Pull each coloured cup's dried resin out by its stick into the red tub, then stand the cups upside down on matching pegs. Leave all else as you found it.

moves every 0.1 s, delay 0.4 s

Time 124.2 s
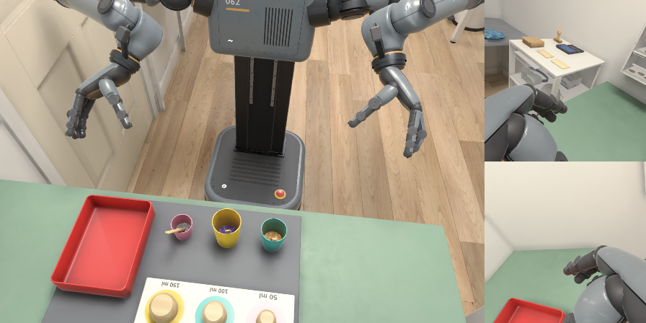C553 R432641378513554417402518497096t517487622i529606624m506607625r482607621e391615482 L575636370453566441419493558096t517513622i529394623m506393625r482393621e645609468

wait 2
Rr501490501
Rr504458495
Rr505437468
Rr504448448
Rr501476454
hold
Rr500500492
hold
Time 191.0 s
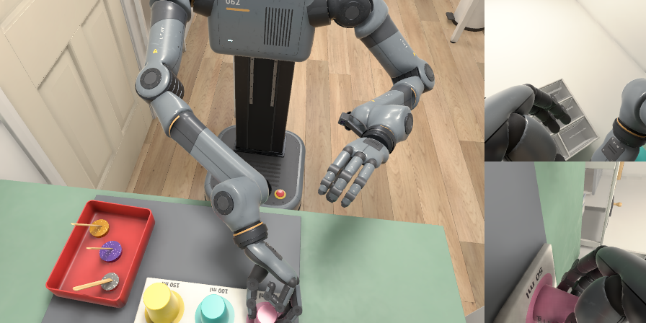C553 R518677295478558421596500473034t517520623i526572624m506570624r486543557e457644413 L547642339447553434529585545062t517493624i527414625m506415625r484414621e625669451

Rt501499500i500502500m500502500
Rt501498500i500502500m500502500
R500497502t501495500i501506500m500507500r500499501
R501492505t500489500i501511500m500513500r500499505
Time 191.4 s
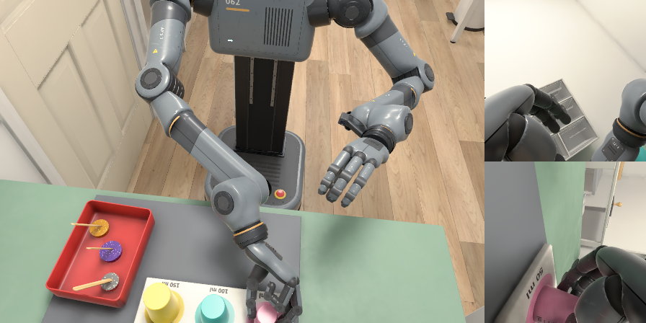C553 R518677295478558421596500473036t516519624i526573624m506570625r486543557e457644413 L547642339447553434529585545062t517493624i527414625m506415625r484414621e625669451

R503481511t500486500i501515500m500516500r500497507e487496500
R504471518t500490500i501510500r500498507e480494501
R502463528r500499505
R497462535
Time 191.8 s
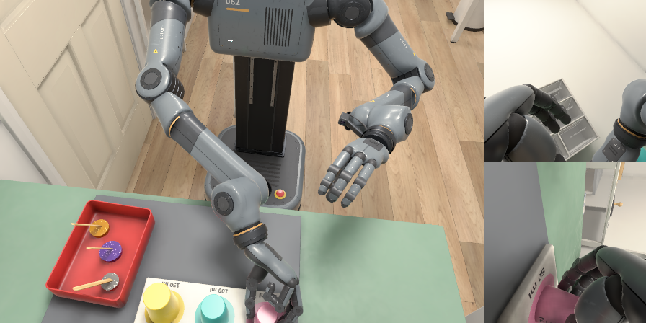C553 R518677296478558421596500473042t517516624i526576624m506574625r486543557e457644413 L547642339447553434529585545062t517493624i527414625m506415625r484414621e625669451

R489467538
R484475536r500500501
R487486525
R493494513
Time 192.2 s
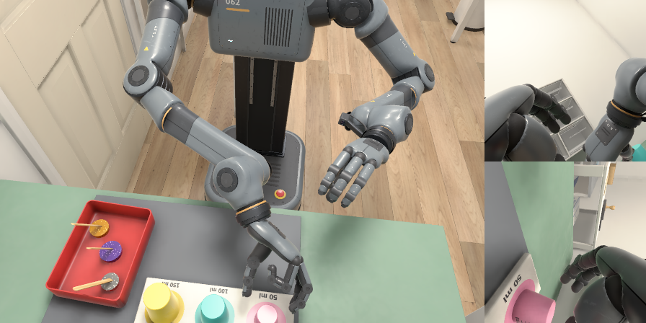C553 R519666303478558421596500473069t517504624i527590625m506589625r487540565e449643414 L547642339447553434529585545062t517493624i527414625m506415625r484414621e625669451

hold
hold
R500500500
hold
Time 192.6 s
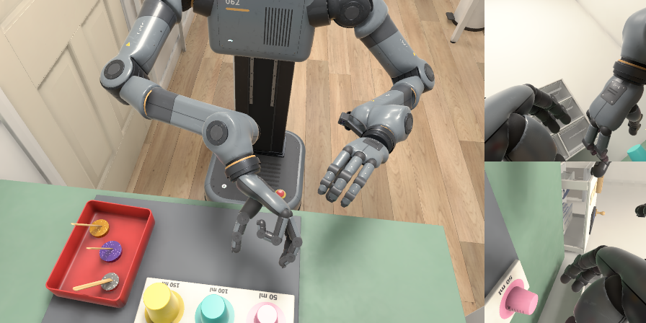C553 R514655317478557421596499473070t517503624i527590625m506590625r487540566e436643418 L547642339447553434529585545062t517493624i527414625m506415625r484414621e625669451

hold
hold
hold
hold
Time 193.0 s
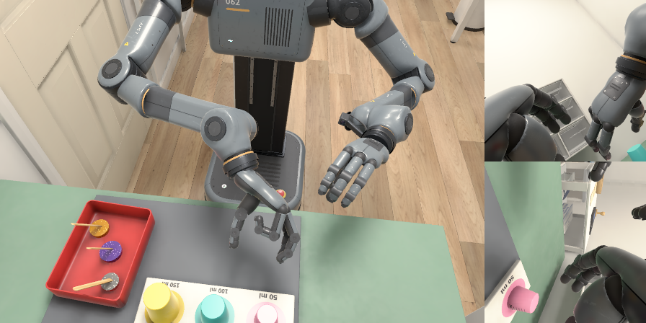C553 R513654319478558421596500473070t517503624i527590625m506590625r487540567e435643418 L547642339447553434529585545062t517493624i527414625m506415625r484414621e625669451

hold
hold
hold
hold
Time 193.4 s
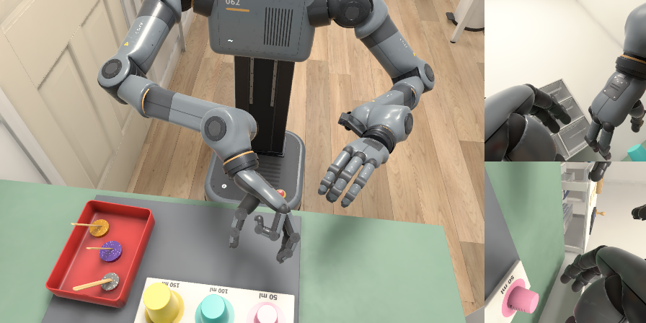C553 R513654319478558421596500473070t517503624i527590625m506590625r487540567e435643418 L547642339447553434529585545062t517493624i527414625m506415625r484414621e625669451

hold
hold
hold
hold
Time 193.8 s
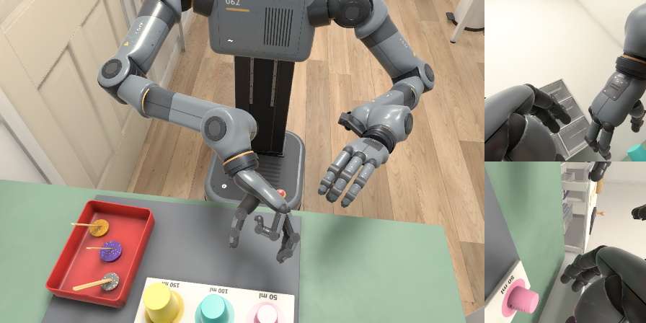C553 R513654319478558421596500473070t517503624i527590625m506590625r487540567e435643418 L547642339447553434529585545062t517493624i527414625m506415625r484414621e625669451

done
